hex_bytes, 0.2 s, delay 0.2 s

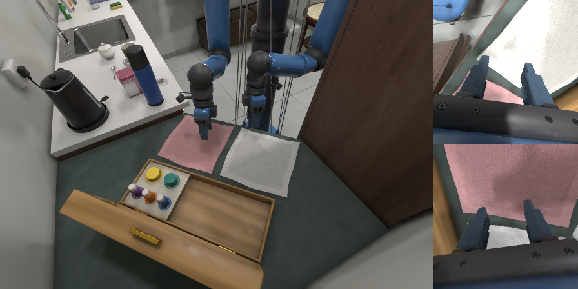R -91 581 497, -4 99 -17, 17 17 97, 52. L 93 586 546, -4 98 -18, 15 -17 -97, 49. Base. Camera 673, -7 80 60, 100 9 0

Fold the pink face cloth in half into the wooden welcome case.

8047FE8028008008007268008008008008008007AB85371F6DF
